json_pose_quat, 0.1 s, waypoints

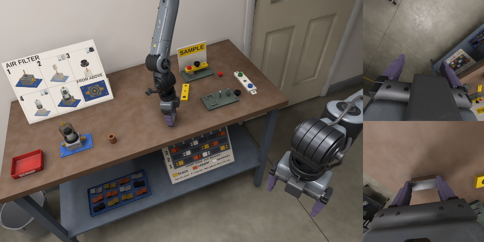R 287 -454 30, 0 0 -100, -88 -48 0, 63. L 483 141 282, 0 0 -100, 0 -100 0, 94. Base. Camera 839 172 882, -48 -49 -73, -63 77 -10
{"right": {"position": [0.287, -0.454, 0.030], "rotation": [0.000, -0.860, 0.510, 0.000], "gripper": 0.063}, "left": {"position": [0.483, 0.141, 0.282], "rotation": [0.000, -1.000, 0.000, 0.000], "gripper": 0.094}, "base": [0.000, 0.000, 0.000]}

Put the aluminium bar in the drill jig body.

{"right": {"position": [0.287, -0.455, 0.031], "rotation": [0.003, -0.858, 0.514, -0.003], "gripper": 0.053}, "base": [0.000, 0.001, 0.001]}
